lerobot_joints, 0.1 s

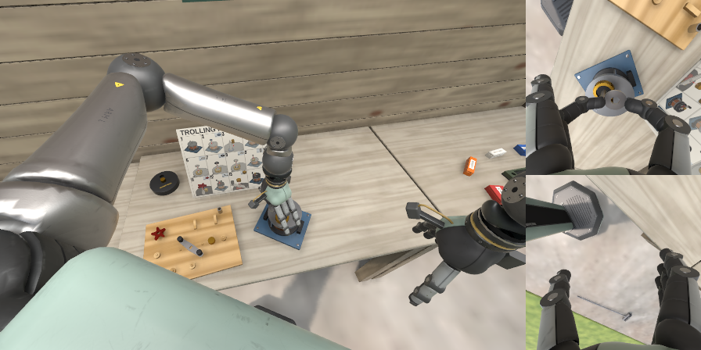R joints -40 129 53 144 -69 20 -169, 350 -237 1182, 0 1 -100, 97 -26 -1, 126, tips 0 -75 145, 23 74 147, 0 74 147, -23 74 147. L joints 95 27 -111 110 -71 -2 50, 458 108 1016, -1 0 -100, 52 85 0, 25, tips 0 25 129, 23 -91 139, 0 -18 131, -23 -91 138. Torso joints 890. Base. Head 20 51. Camera 127 24 1611, 59 22 -78, 34 -94 0
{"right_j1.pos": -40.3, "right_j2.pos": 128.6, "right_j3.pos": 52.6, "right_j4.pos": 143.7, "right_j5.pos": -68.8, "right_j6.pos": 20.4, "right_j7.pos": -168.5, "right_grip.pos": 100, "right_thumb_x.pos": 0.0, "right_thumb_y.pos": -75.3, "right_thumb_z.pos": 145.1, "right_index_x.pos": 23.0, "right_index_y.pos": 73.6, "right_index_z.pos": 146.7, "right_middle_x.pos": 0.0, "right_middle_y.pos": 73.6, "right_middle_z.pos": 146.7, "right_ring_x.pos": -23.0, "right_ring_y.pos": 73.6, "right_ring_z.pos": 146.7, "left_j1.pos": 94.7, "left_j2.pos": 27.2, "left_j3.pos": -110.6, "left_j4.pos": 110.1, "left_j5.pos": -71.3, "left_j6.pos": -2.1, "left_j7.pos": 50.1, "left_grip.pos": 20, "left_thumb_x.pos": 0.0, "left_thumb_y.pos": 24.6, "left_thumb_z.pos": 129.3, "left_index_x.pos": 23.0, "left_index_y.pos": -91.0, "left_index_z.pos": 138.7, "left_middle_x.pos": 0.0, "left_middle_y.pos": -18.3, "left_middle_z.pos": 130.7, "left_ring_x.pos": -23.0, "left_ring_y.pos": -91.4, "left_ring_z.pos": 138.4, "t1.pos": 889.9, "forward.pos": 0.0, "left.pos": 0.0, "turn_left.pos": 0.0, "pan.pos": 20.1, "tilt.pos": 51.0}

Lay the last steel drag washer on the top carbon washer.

{"right_j1.pos": -40.3, "right_j2.pos": 128.6, "right_j3.pos": 52.7, "right_j4.pos": 143.8, "right_j5.pos": -68.7, "right_j6.pos": 20.4, "right_j7.pos": -168.5, "right_grip.pos": 100, "right_thumb_x.pos": 0.0, "right_thumb_y.pos": -75.3, "right_thumb_z.pos": 145.1, "right_index_x.pos": 23.0, "right_index_y.pos": 73.6, "right_index_z.pos": 146.8, "right_middle_x.pos": 0.0, "right_middle_y.pos": 73.6, "right_middle_z.pos": 146.8, "right_ring_x.pos": -23.0, "right_ring_y.pos": 73.6, "right_ring_z.pos": 146.8, "left_j1.pos": 94.0, "left_j2.pos": 22.9, "left_j3.pos": -109.9, "left_j4.pos": 106.3, "left_j5.pos": -71.4, "left_j6.pos": -1.3, "left_j7.pos": 48.4, "left_grip.pos": 8, "left_thumb_x.pos": 0.0, "left_thumb_y.pos": 21.4, "left_thumb_z.pos": 127.3, "left_index_x.pos": 23.0, "left_index_y.pos": -91.5, "left_index_z.pos": 138.6, "left_middle_x.pos": 0.0, "left_middle_y.pos": -12.6, "left_middle_z.pos": 128.4, "left_ring_x.pos": -23.0, "left_ring_y.pos": -91.8, "left_ring_z.pos": 138.3, "t1.pos": 889.9, "forward.pos": -0.1, "left.pos": -0.1, "turn_left.pos": 0.0, "pan.pos": 20.0, "tilt.pos": 51.0}
